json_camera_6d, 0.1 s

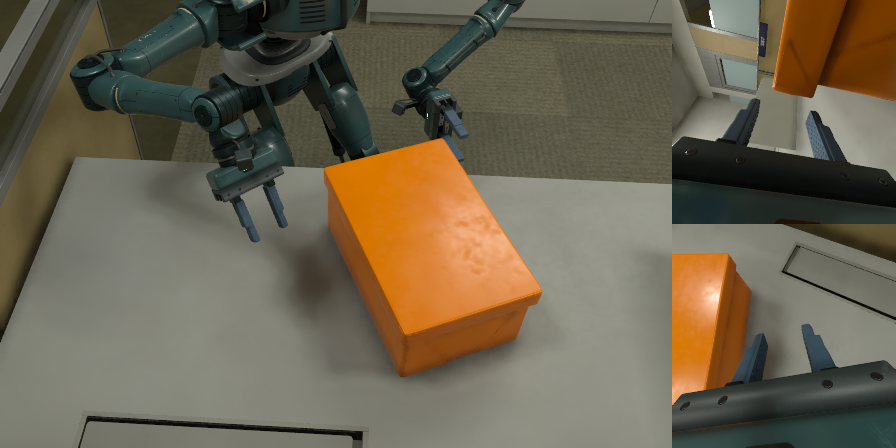R -113 6 1189, 35 89 28, -81 44 -39, 43. L 258 -164 1498, 35 72 -60, 1 64 77, 58. Camera 1193, 1 -64 -77
{"right": {"position": [-0.113, 0.006, 1.189], "rotation": [0.470, 0.094, -0.878, -0.811, 0.440, -0.387], "gripper": 0.043}, "left": {"position": [0.258, -0.164, 1.498], "rotation": [-0.938, 0.272, -0.212, 0.011, 0.637, 0.771], "gripper": 0.058}}

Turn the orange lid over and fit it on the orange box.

{"right": {"position": [-0.113, 0.005, 1.189], "rotation": [0.471, 0.095, -0.877, -0.810, 0.440, -0.388], "gripper": 0.043}, "left": {"position": [0.276, -0.195, 1.516], "rotation": [-0.939, 0.272, -0.213, 0.010, 0.638, 0.770], "gripper": 0.058}}
